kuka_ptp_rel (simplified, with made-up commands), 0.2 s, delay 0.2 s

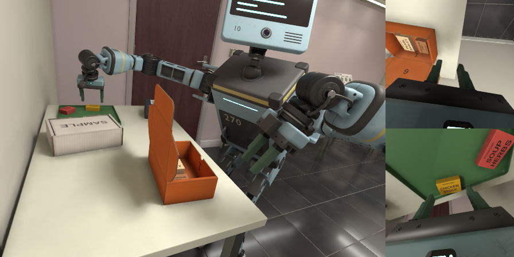R joints 139 64 -106 65 -98 101 -59, 522 -620 883, -17 -25 -95, 84 -55 -1, 77. L joints 142 61 -87 105 102 -79 15, 554 269 1006, 35 -30 -89, 55 83 -7, 38. Torso joints 301. Base. Camera 1001 445 1253, -71 -59 -38, -68 72 16

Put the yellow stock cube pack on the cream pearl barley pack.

R: PTP_REL {A1 -1.37, A2 0.46, A3 -0.02, A4 0.31, A5 -0.02, A6 -1.38, A7 0.26}
R: GRIP(73.7)
L: PTP_REL {A1 0.01, A2 -0.05, A3 0.00, A4 -0.01, A5 -0.01, A6 -0.01, A7 0.03}
